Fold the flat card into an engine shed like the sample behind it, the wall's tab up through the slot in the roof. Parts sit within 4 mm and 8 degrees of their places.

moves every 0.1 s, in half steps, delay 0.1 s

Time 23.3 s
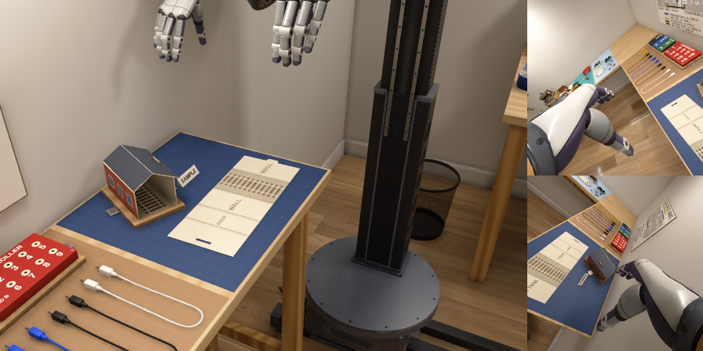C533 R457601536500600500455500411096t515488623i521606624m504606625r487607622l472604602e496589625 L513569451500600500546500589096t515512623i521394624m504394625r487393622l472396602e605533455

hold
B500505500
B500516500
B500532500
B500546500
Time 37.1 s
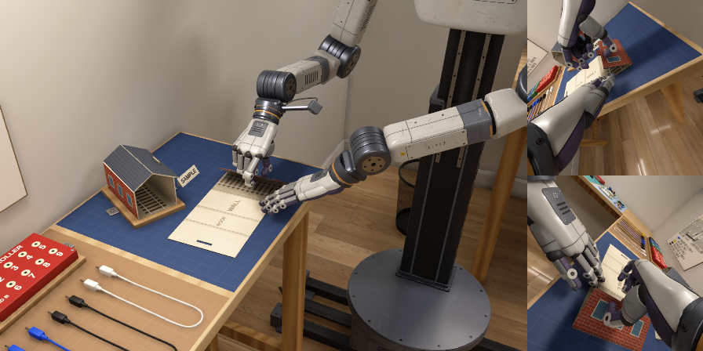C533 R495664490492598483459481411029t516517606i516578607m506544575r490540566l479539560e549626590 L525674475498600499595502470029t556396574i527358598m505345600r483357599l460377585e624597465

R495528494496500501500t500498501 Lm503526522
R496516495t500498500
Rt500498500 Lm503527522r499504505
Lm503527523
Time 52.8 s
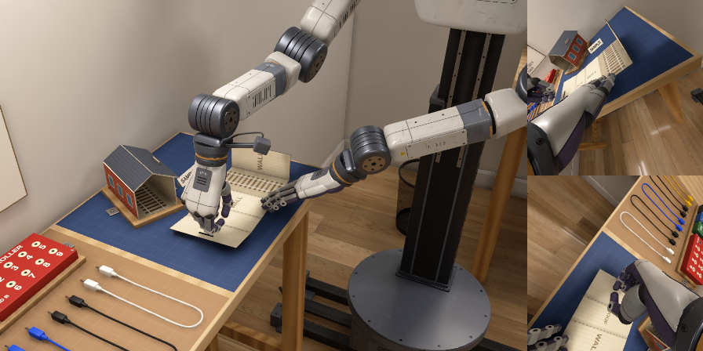C533 R479659455518593532455536419000t517537607i519553608m507544574r490540566l478539560e519608533 L525674477498600499594502466031t556396574i527355595m505345600r482355597l460377585e624598465

R505502522467500516500t500504500
R505506522468500515500t500505499
R505506519468500515500t500501499i500498499
R504504515473500514500t501502498i501497498m500499498r500500498l501500498
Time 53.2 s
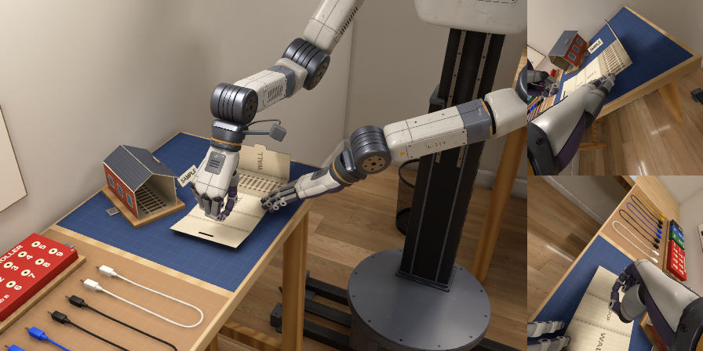C533 R481659459506599510452512413000t517540607i519552609m507544574r490540566l478539560e524618550 L525674477498600499594502466031t556396574i527355595m504345600r482355597l460377585e624598465

R502506512479500512500m500500497r500500497l501500497
R497506505488500507500m500500497
R496506498494500502500m500500497r500500497l500501498
Rm500500497
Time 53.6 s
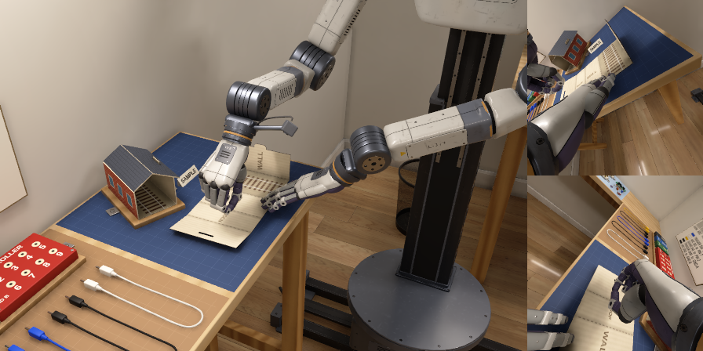C533 R482658461498600497452496413000t518540606i520551608m507544571r490540563l479539557e527621558 L525674477498600499594502466031t556396574i527355595m504345600r482355597l460377585e624598465

Rr500501498l500501498
hold
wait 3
R493508495
hold
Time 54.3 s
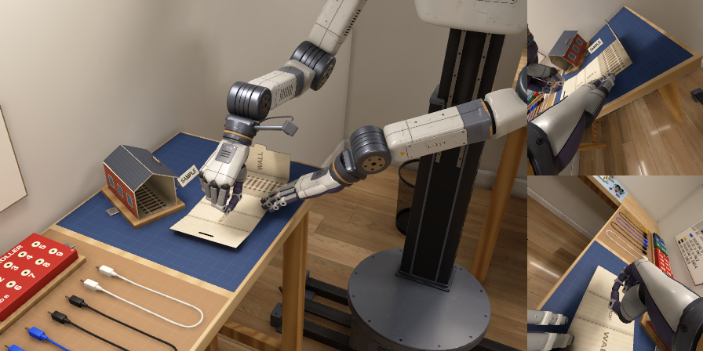C533 R482659461498600496451496413000t518540606i520551608m507544569r491541561l479540555e528621558 L525674477498600499594502466031t556396574i527355595m504345600r482355597l460377585e624598465

R493508495
hold
hold
R492508486508496497500t500501499 L510534487
R486510476515492493500t500498499i500502499l500500501 L511534488
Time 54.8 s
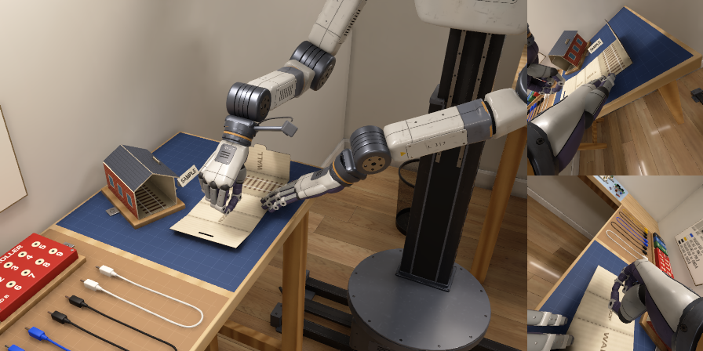C533 R482659461499600498452497412000t518540606i520551608m507544569r491541561l479540555e527620557 L525674477498600499594502466031t556396574i527355595m504345600r482355597l460377585e624598465

R480510465520488489500t500491500i499511500m500500503r500500502l500500502 L511536491
R480514462521488488500t500488500i498518500m499500505l500500503 L513536490
R481514464518490491500t499487501i497516500m499500505l500500502 L514534492m492531524
R483516465515494493500t499492502i498508500r499500502l500500502 L512534493
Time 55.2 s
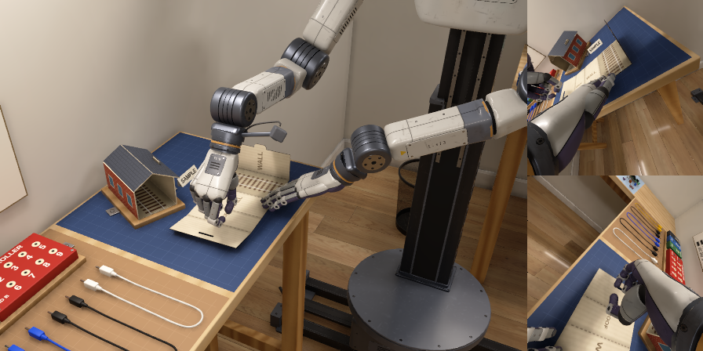C533 R479661455505599511459512409013t517528606i518567608m506544573r491541563l478540557e521614544 L526674478498600499594502467031t556396574i527355595m501345600r482355597l460377585e624598465

R483518470512498496500t500496500m500500501
R485520471508500497500r500500502
R487524474506500498500l500499501 Lm495531524
R488524476506500498500
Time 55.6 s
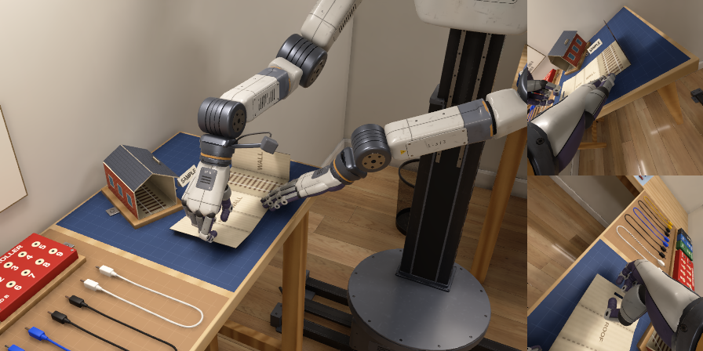C533 R476664450508598517461519410017t517524606i517569608m506544574r490541565l478540559e519609535 L526674478498600499594502467031t556396574i527355595m500345600r482355597l460377585e624598465

R491522482 Lm496531524
R493516488l501500500 Lm497531524
R495512494
Lm498531524
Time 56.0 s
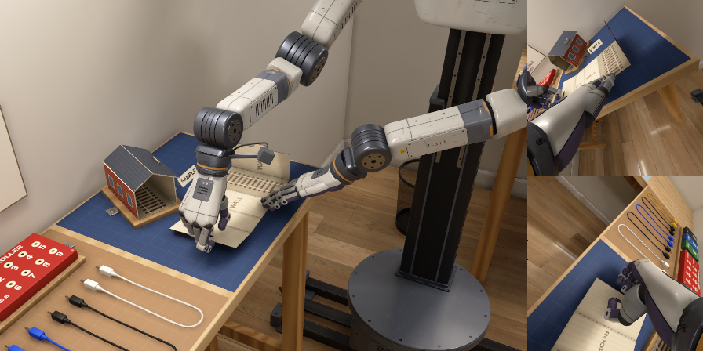C533 R476666448508598519461521410017t517524606i517569608m506544574r490541565l479539559e519606531 L526674478498600499594502467031t556396574i527355595m500345600r482355597l460377585e624598465

Rr500499501
Lm499530524
R495506497 Lm499530524
Lm500530524
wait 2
Lm499531524
R496502498
hold
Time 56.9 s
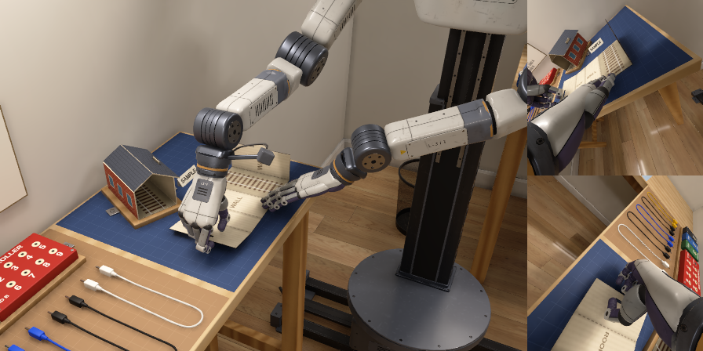C533 R476666448508598519461520410017t517524606i517569608m506544574r490540566l479540559e519606531 L525674478498600499595502468031t556396574i527355595m503345600r482355597l460377585e624598465

Lm499531524
hold
Lm499530524
hold
R498512497503500498500
R496522498508500497500
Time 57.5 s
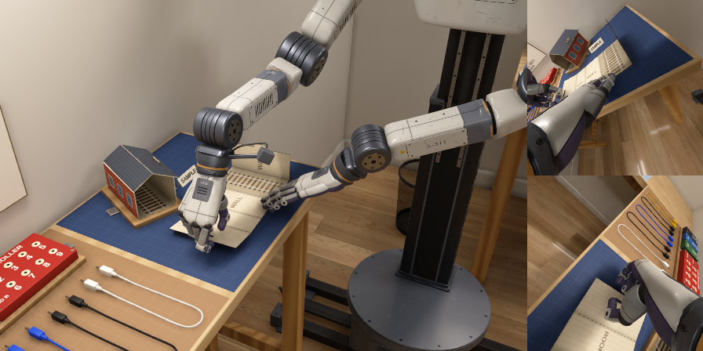C533 R476666448508598519461521410017t517524606i517569608m506544574r490540566l479540559e519606531 L525674478498600499595502468031t556396574i527355595m504345600r482355597l460377585e624598465

R497526500509500495500
R498522501509500495500 Lm499530524
R501516504
R502508509
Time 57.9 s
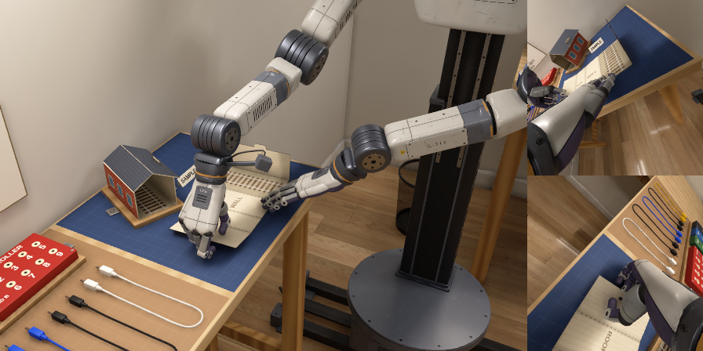C533 R476670449511596524461527412017t517524606i517569608m506544574r490540566l479540559e519604528 L525674477498600499595502468031t556396574i527355595m504345600r482355597l460377585e624598465

R503506513
R502506516i500501500
R503498513504500499500t500505500i500495500
R500488510506500498500
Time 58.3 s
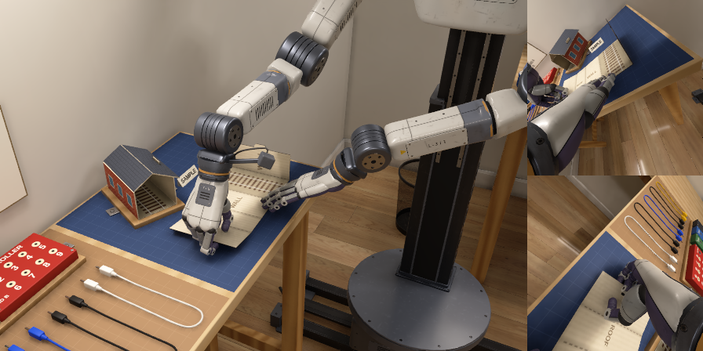C533 R477669452511596525461527412016t517525606i517569608m506544574r490540566l479540559e520607532 L525674477498600499595502469031t556396574i527355595m504345600r482355597l460378585e624598465

R501476507509500495500
R500470510515500493500t500502500i500500499
R501474507518504491500i500500499
R498484504517510492500t500498500i501498499
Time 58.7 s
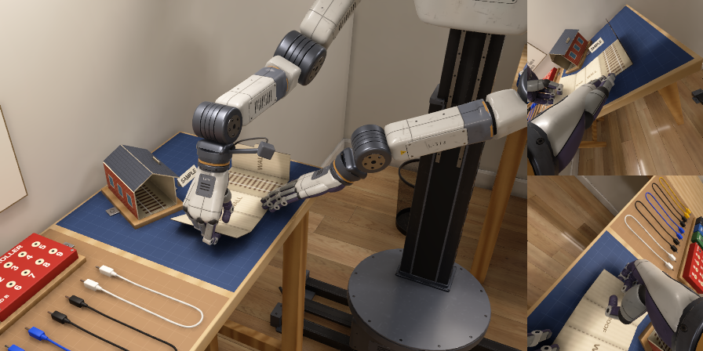C533 R478663454515593533462536415012t517529606i517569608m506544574r490540566l479540559e518605530 L525674477498600499595502468031t556396574i527355595m505345600r482355597l460377585e624598465

R497492500513514494500t500499499i501494498r500501499
R497494502509514495500t500503498i501491496m500500497r500500497l500500498
R497494510499510498500t501507497i502488495
R502492522487506506500i502490495m500500497r500500497l501500497
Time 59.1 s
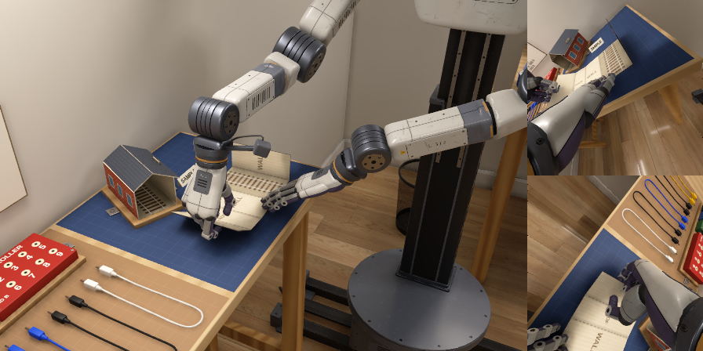C533 R479660455520591536456542421008t517531604i518564608m506543570r490540564l479540558e518603529 L525674477498600499595502468031t556396574i527355595m505345600r482355597l460377585e624598465

R507496528474502513500t501506499i502491496m500500497r500500497
R509500531468500518500i501492497m500500497r500500497l501500498
R508502529465500517500t500503500i501493498m500500497r500500497l500500498
R508504527464500519500t500503499i501494498m500501498r500500497l500500498
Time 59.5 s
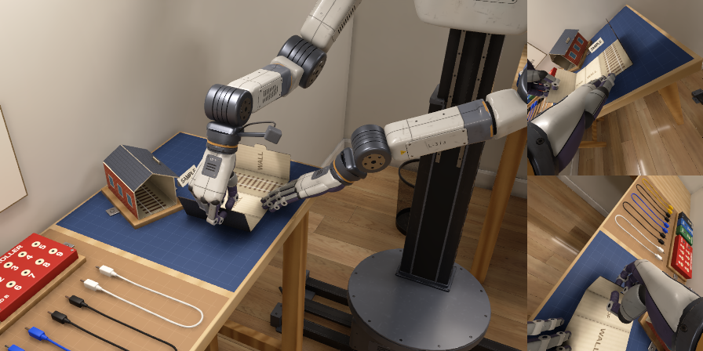C533 R481659460510598518451520415000t518538604i519556605m506543565r491540561l479540555e521614546 L525674477498600499595502469031t556396574i527355595m504345600r482355597l460377585e624598465

R507504522465500517500t500504499i501495499m500501498r500500497l500500498
R507504518471500515500t500504499i500495499l500501498
R503504510480500511500t500505499m500501499r499501498l500501498
Ri501494498
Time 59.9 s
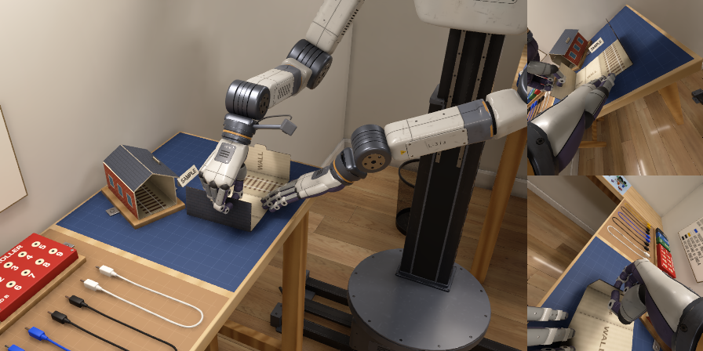C533 R482659463498600498450498413000t518539604i519554605m506544563r490540558l479540552e526621560 L525674477498600499595502469031t556396574i527355595m504345600r482355597l460377585e624598465

Rt501506498i501493498l500501499
R496504498t501506497r500502499 Lm498531524
Rt501507497i501492497l500501499
Ri502492496
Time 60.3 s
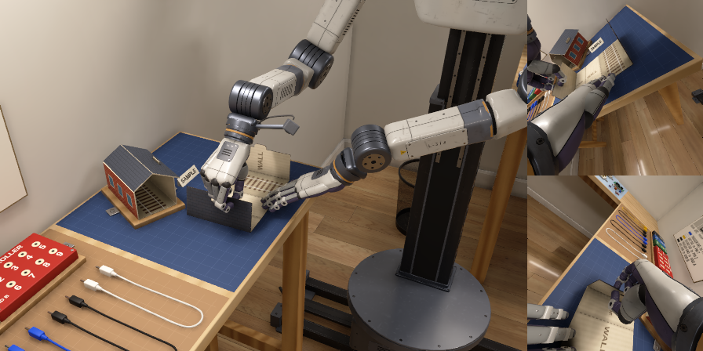C533 R482659463498600497450496413000t518539605i519554607m506545563r490542556l478542551e527621561 L525674477498600499595502468031t556396574i527355595m505345600r482355597l460377585e624598465

Rr500501499
R496506498
R495504491508500494500
R492500483515500490500 Lm498530524
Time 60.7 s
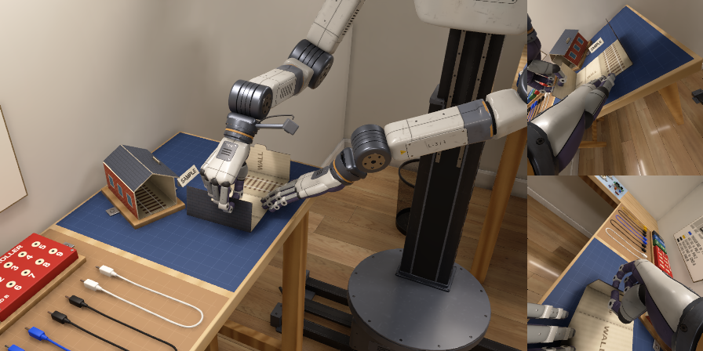C533 R482659463499600498450498413000t518540605i522553607m506545563r490543556l478542551e526620560 L525674478498600499595502468031t556396574i527355595m504345600r482355597l460377585e624598465

R489494480520498489500
R490488485518498491500
R498478497505500496500t501508496i499492495
R502470509492500503500
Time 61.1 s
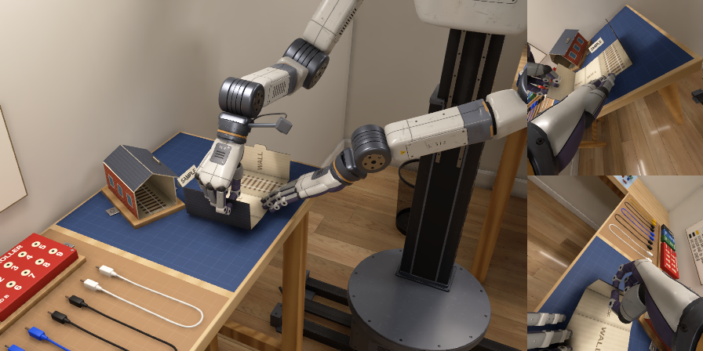C533 R481656461505600508451509413000t518540605i523553607m506545563r490543556l478542551e523617553 L525674477498600499595502468031t556396574i527355595m504345600r482355597l460377585e624598465

R506472523480500511500
R508474529474500513500
R510482535471500515500
R511486537470500517500t501508495i496491494
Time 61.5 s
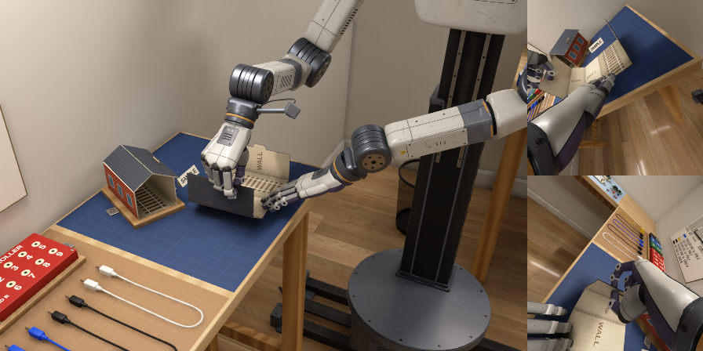C533 R484650466495600492450490414000t519540606i525553607m506545563r490543556l478542551e527621566 L525674477498600499595502468031t556396574i527355595m504345600r482355597l460377585e624598465

R513492538471500515500
R510496535474500513500
R506500523483498508500
L511532494
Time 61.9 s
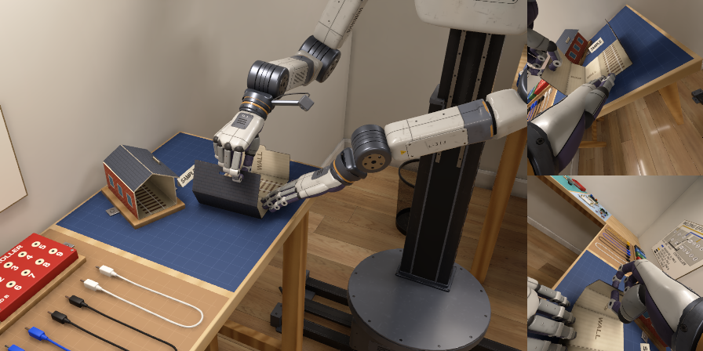C533 R486648473486596475452471417000t518540606i522553607m506545563r490543556l478542551e534624580 L526674477498600499595502468031t556396574i527355595m504345600r482355597l460378585e624598465

R492506493503500498500 L502518499496496475500
R490508487509500495500t503508495 L491502505
R487510480518500491500 L487486506495496478500
R484512474524500486500 L491478505
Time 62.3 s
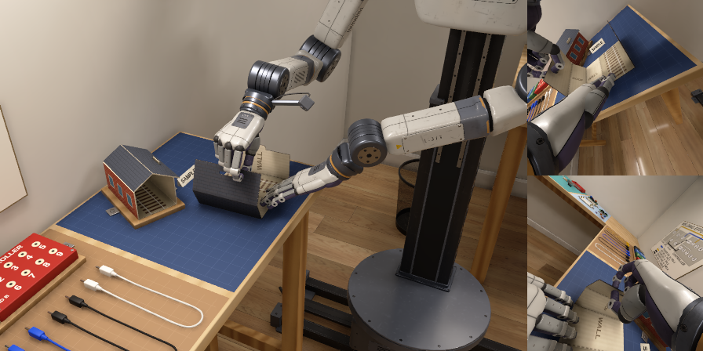C533 R486648471488597479452476416000t519539606i522553607m506545563r490543556l478542551e532623577 L523671479501600499595499470026t556396574i527355595m503354610r482355597l460378585e622596465

R482512468530500483500 L497468500m499524515e478466489
R484512467532500482500 L504462502m500518511e491468482
R485510466533498484500 L519472523m500509505e508488484
R487508464532498482500 L531488555m501489494e523518497
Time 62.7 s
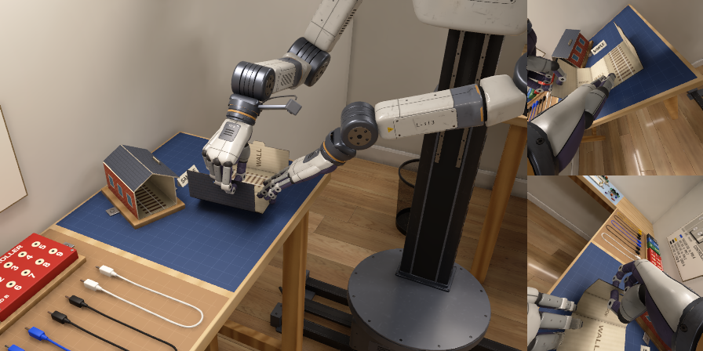C533 R483651465501600500450500413000t519540605i522552607m506545563r490543556l478542551e524619561 L524664481507600497595493471015t556396574i527355595m503376625r482355597l460377585e621592461

R488506472527500486500 L536500568m501480487e531528503
R491504479520500489500 L537508565m501479485
R497504490511500494500 L524518543m501486489
L509530518m500490491
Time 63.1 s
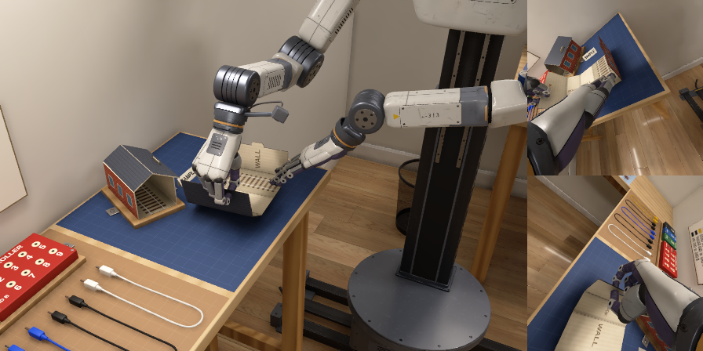C533 R481652462509599515451517414000t519540605i522552607m506545563r490543556l478542551e520614550 L531665492508600497595491471027t556396574i527355595m504353609r482355597l460377585e627597462

L501536502m500494493
L503538500e504522517
L508534497e512530521
L512532496
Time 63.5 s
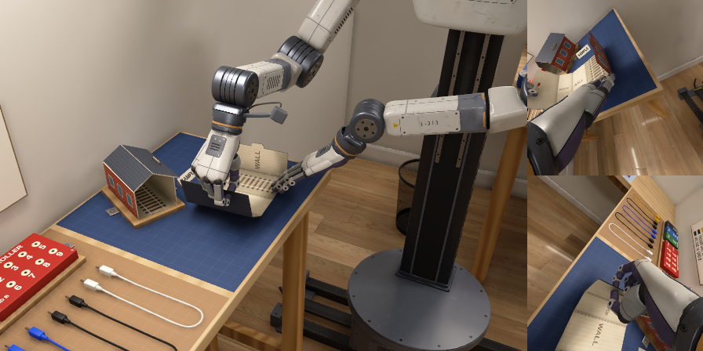C533 R481652462509598515451517414000t519540605i522552607m506545563r490543556l478542551e520615550 L532672493507600497595492471031t556396574i527355595m504344599r482355597l460377585e627601465

L511526494m501501502
Li500501501m501505506
Lm501507509
Li500501501
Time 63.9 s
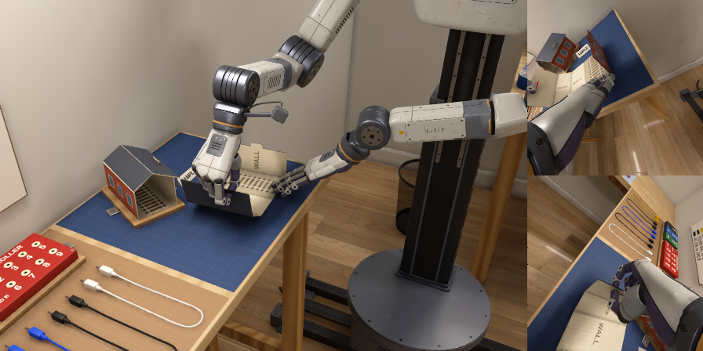C533 R481652462509599515451517414000t519540605i522552607m506545563r490543556l478542551e520615550 L532673492504600498595495471033t556396574i527354594m504342595r482353595l460377585e630603466

Li500501501m500508510r500502503
Li499502502m500509511
Li499503503m500510512r500503504
R500500500 Li499504504m500510512
R501498502
Li500503503m501510512
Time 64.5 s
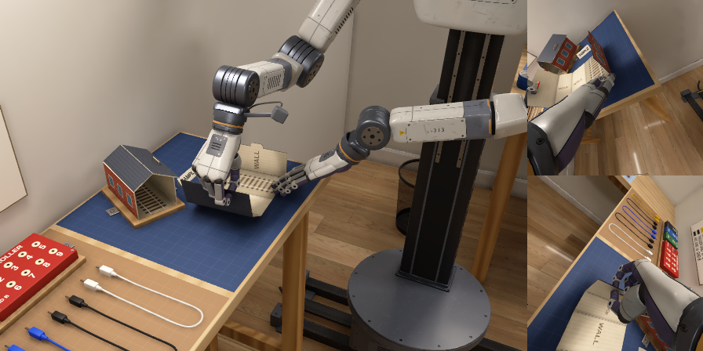C533 R481651462509599515451517414000t519540605i522552607m506545563r490543556l478542551e520615550 L532673492504600498595496471031t556396574i526357596m504343597r482355597l460377585e630603466

Li500503504m501511512
Li500504504m501511513
Li500503503
Li500502502m501512513
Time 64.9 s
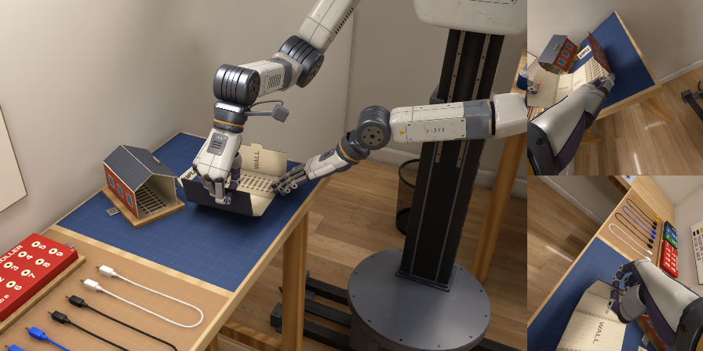C533 R482651462509599515451517414000t519540605i522552607m506545563r490543556l478542551e520615550 L532673492503600498596496471030t556396574i527358598m504344599r482355598l460377585e630603466

R501498502497498502500 Lm501511512r501501501
R502492506492496503500
R503488510489494506500 Li500501501m501511512
R504484515488494507500
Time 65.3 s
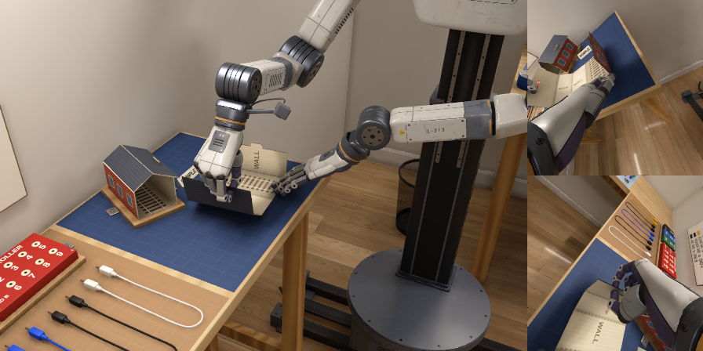C533 R482650463506599511453512413000t519540605i522552607m506545563r490543556l478542551e520616554 L532673492503600498596497471030t556396574i527358598m504344599r483356598l460377585e630603466

R505480519483496508500 Lm501512512r500501501
R506480523482498509500 Li500500501
R508478527479498509500 Lm500513513
R509474531477498510500 Lm500516515
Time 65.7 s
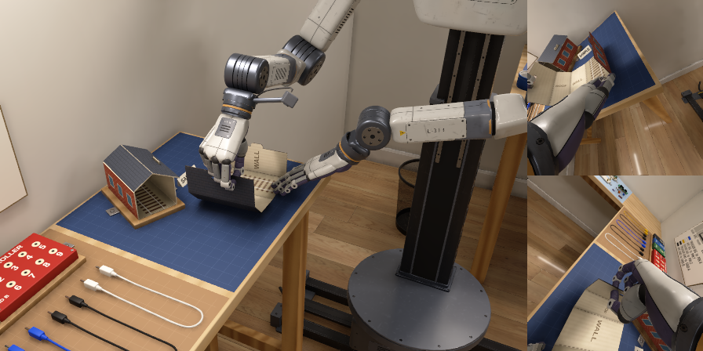C533 R483645467499600498454498411000t519540605i522552607m506545563r490543556l478542551e522619564 L532673492503600498596497471030t556396574i527357598m504344599r483356598l460377585e630603466

R510472535476500512500
R514470540474500513500e535516572 Lr500501500
R514470543474500513500
R516472549474500513500 Lm501516515
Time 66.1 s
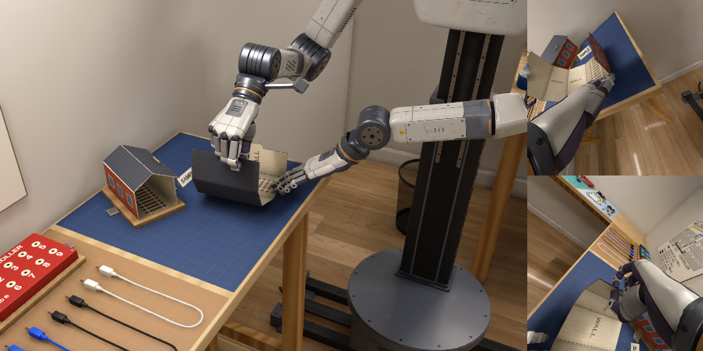C533 R486639474490598481456478413000t519539605i522552607m506545563r490543556l478542551e529622578 L532673492503600498596497471029t556396574i527357598m504345600r483356598l460377585e630603466

R518474552474500513500 Lr500499500
R518476555474500513500 Li500500499
R518482555476498512500 Lm501516516r500499500
R518488555479498509500 Lm501517516
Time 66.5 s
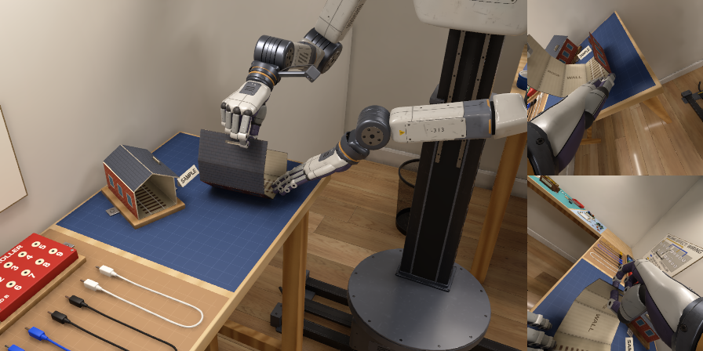C533 R490634484481591464459459419000t519539605i522552607m506545563r490543556l478542551e538622595 L532673492503600498596497471029t556396574i527357598m504345599r482355598l460377585e630603466

R518492555481500508500
R516496552485500507500
R514498543489500506500 Li500499500m501518517
R508500529492500503500
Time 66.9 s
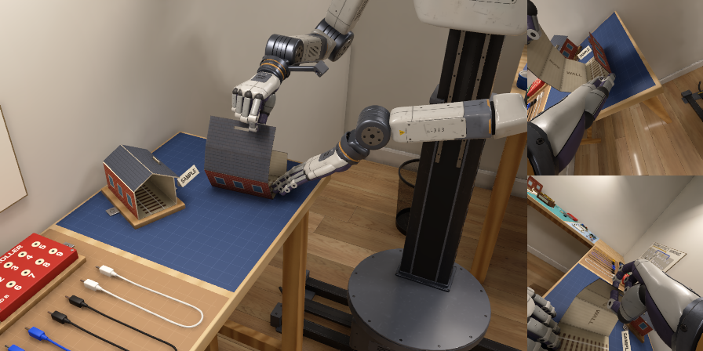C533 R494632494477586454461448424000t520539605i522552607m506545563r490543556l478542551e547619608 L532673492503600498596497471030t556396574i527357597m504345600r482355598l460377585e630603466

R503500513 Lm501518517
R496502495502500499500 Li500500499m501518518
R488504472509500495500 Li500499498
R481508454517500492500t502505498i499494496 Li500500499m501520519
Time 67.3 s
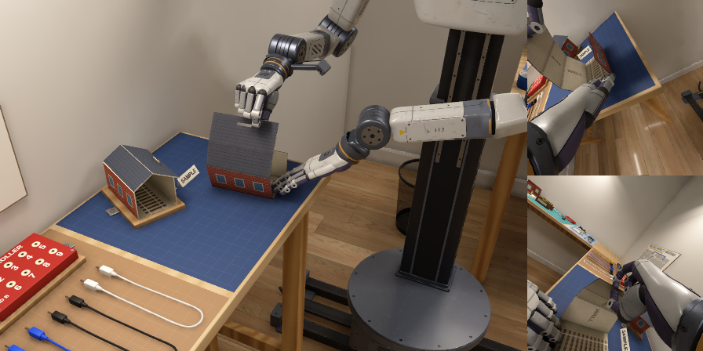C533 R494632494477586454461448424000t520539605i522552607m506545563r490543556l478542551e547619608 L532673493503600498596497471030t556396574i527356596m504345600r482355598l460377585e630603466

R477512442523500490500t500501500i499499500 Lm501519518
R475516440524498488500t500498500i500502500 Li500501501
R477516442526498487500t500496500i501504500
R478512446527498486500t500493500i501509500m500500502r500499502l500499501 L508518497499498486500
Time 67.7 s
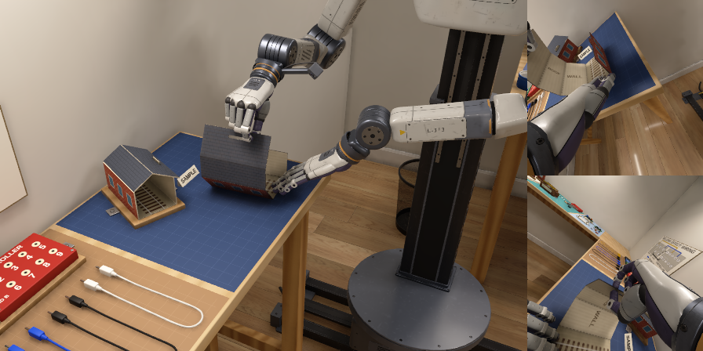C533 R489635483484593468458464417000t520537606i522554607m506545563r490543556l478542551e535621592 L532673492502600498596497471030t556396574i527357596m505345601r482355598l460377585e630603466

R481502454530498486500t498481500i499521500m500499505r500497503 L507514499499496486500
R483490462530494486500t497485500i497518500m500500506r500498506l501498505e439484423 L507510499497496487500
R481478469530490486500t498490500i496511500m500500506r500499504l500499503 L507508499497496487500
R479476471531486488500i496503500m500500506r500500503l500499503 L506506501498496488500m500518516
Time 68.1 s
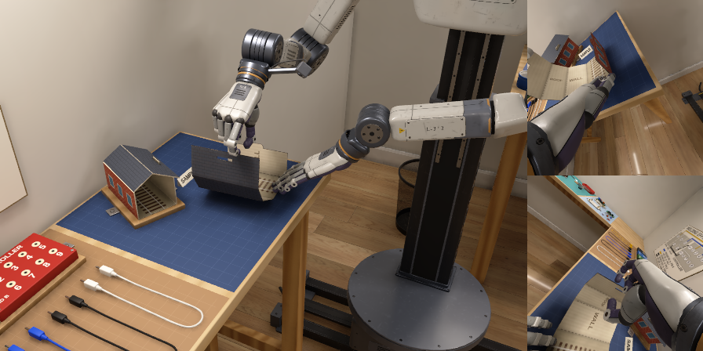C533 R486633476495599488459487410024t517521606i520574607m506544569r490540561l479540555e522618577 L532672493504600498596496473029t556396574i527357596m505347602r482355598l460377585e630603466

R475478466531484488500t499499500m500499505r500500502l500499504 L507504502498494488500
R474482457531484488500i498500500r500500502 L507504502m500518515
R466484445530484489500r500500502l501500503 Lm500517513
R462490443531484491500t500499500r500500502
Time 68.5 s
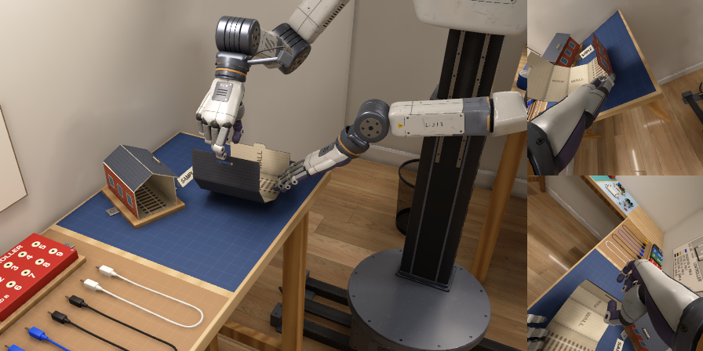C533 R481629469503600509469510406024t516520606i517574607m506543574r490540563l478539558e510609559 L532670494505600498597495475026t556396574i527357596m504352608r482355598l460377585e630603466

R462494456529484492500r500500502 L505512496
R463502466531482493500r500500502l500500501
R458514460529482495500 Lm501512509
R454524449527482496500 Lm501511508
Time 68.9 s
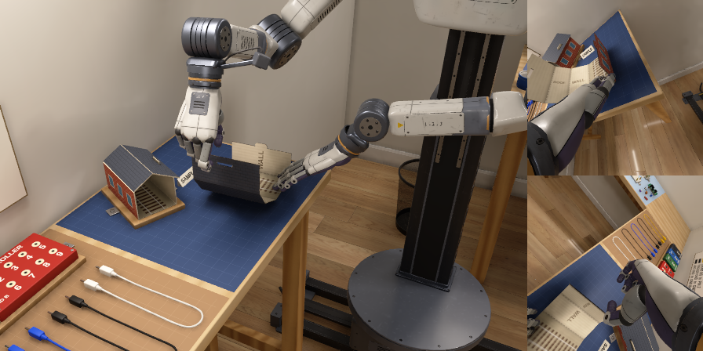C533 R473629461506595531482531407025t516519606i516574607m506543574r490540566l479539560e505597540 L531670494504600498597495475026t556396574i527357596m504354609r482355598l460377585e629603466

R461530452520486497500 Lm501509507
R473528463514490499500 Lm501508506
Lm500507506
R495506497 Lm500506506
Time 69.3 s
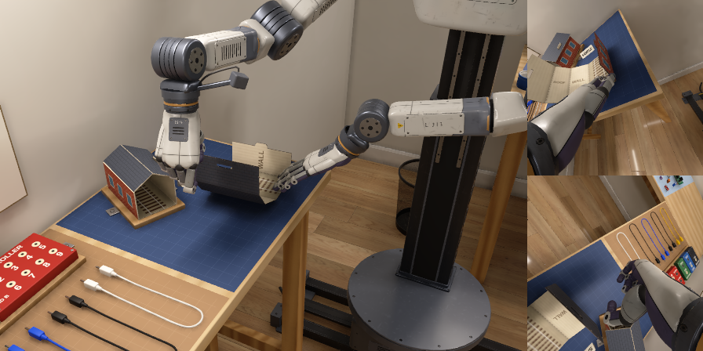C533 R468634454505591542489542410025t516519606i516574607m506543574r490540566l479539560e505587526 L532670494505600498597495475026t556396574i527357596m505352607r482355598l460377585e629603466

Lm500506506
L504510499499498493500m500506506
Lm500505505
Lm500504505
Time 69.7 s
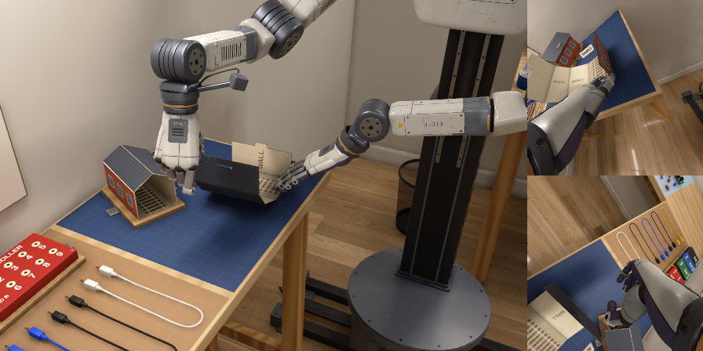C533 R467634455505591541489542410025t516519606i516574607m506543574r490540566l479539560e505588526 L532671494505600498597495476027t556396574i527357596m505351606r482355598l460377585e630603466

Lm500504504
Rt500499503i500502505m500500503 L502510499m499502502
Rt501493511i500511513m499503518r500499509l501499503 Lm499503503
Rt502483516i501522516m498517538r498507535l501497519 Lm499501501
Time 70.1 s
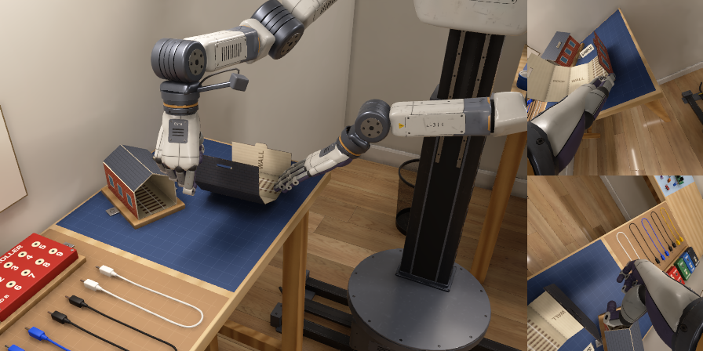C533 R468634455505591541489542410029t517517610i516578614m506543580r490539568l479539560e505588527 L532671494505600498597495476028t556396574i527357596m505349605r482355598l460377585e630603466

Rt500474513i503523511m498548545r496537553l498517543 Lm499501502
Rt499476506i505518504m499558531r495562544l493553542 L502508499499500493500m499502502
Rt498487501r499554520l490564522 L502506499m499502503
Rt498495499i502504499m500521500r502528502l495544501 Lm500502503
